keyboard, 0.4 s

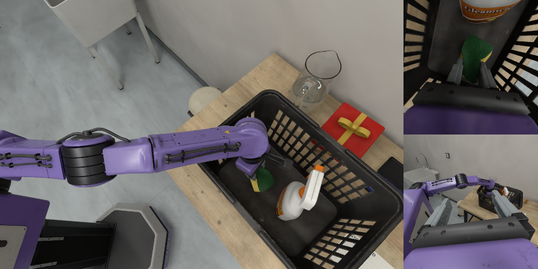R -318 276 -211, 35 22 91, 93 -23 -30, 94. L 87 718 177, 15 98 -12, -62 0 -79, 37. Camera 813, -10 92 38, 99 11 0

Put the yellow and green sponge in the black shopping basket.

L> a4 f26 w3 z40
